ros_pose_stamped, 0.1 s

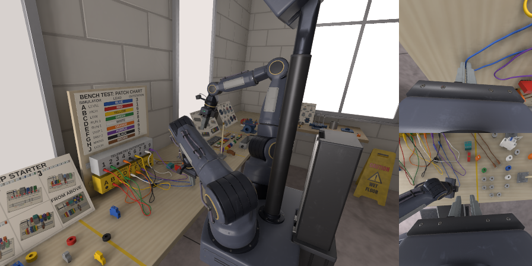R 426 -305 362, 26 0 -97, 0 -100 0, 21. L 441 -230 28, -4 -20 -98, 98 -22 0, 3. Base. Camera -77 628 679, 47 -82 -32, -86 -50 4
right_pose: {position: {x: 0.4256, y: -0.3050, z: 0.3624}, orientation: {x: -0.992, y: 0.000, z: -0.129, w: 0.002}}
right_gripper: {position: 0.0206}
left_pose: {position: {x: 0.4412, y: -0.2302, z: 0.0280}, orientation: {x: 0.777, y: 0.621, z: -0.080, w: 0.064}}
left_gripper: {position: 0.0027}
base: {forward: 0.0000, left: 0.0000, turn_left: 0.000}

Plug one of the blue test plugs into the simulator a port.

right_pose: {position: {x: 0.4259, y: -0.3050, z: 0.3624}, orientation: {x: -0.992, y: 0.000, z: -0.129, w: 0.001}}
left_pose: {position: {x: 0.3992, y: -0.2404, z: 0.0331}, orientation: {x: 0.790, y: 0.604, z: -0.081, w: 0.062}}
left_gripper: {position: 0.0000}
base: {forward: 0.0002, left: 0.0000, turn_left: 0.000}
